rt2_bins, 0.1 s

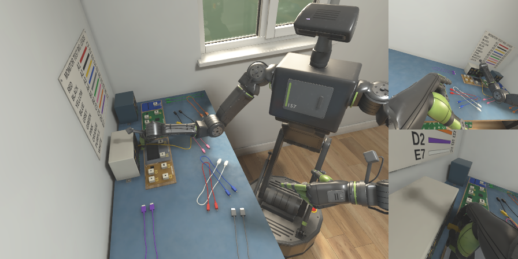R 448 -666 63, 28 -27 -92, -68 -74 0, 1, tips 18 34 106, 18 57 108, 7 45 63, -10 43 56, -22 42 51. L 448 82 288, -49 -71 -50, -82 57 0, 72, tips 15 12 123, 15 -106 124, 6 -43 75, -10 -40 66, -22 -39 60. Base. Camera 976 112 898, -60 -47 -65, -56 83 -9

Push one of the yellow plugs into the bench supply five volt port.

0 129 127 129 128 128 125 255 128 128 128 128 127 128 128 128 128 128 128 128 128 128 128 128 128 128 128 128 128 64 128 128 128 128 128 128 128 128 128 128 128 128 128 128 128 128 128 128
